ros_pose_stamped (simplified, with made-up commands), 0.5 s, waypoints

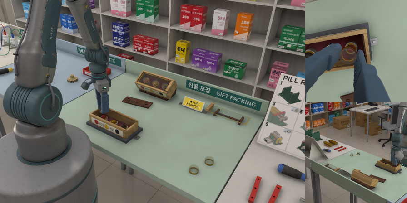R 381 36 927, -1 0 -100, 56 83 0, 32. Base. Camera -410 -631 1574, 76 40 -52, 47 -88 2
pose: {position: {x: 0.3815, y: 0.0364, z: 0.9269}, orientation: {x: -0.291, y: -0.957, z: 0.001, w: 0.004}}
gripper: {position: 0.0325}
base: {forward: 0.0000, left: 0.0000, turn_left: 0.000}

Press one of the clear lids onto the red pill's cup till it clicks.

pose: {position: {x: 0.3820, y: 0.0384, z: 0.8990}, orientation: {x: -0.291, y: -0.957, z: 0.002, w: 0.004}}
gripper: {position: 0.0258}
base: {forward: 0.0002, left: 0.0000, turn_left: 0.000}
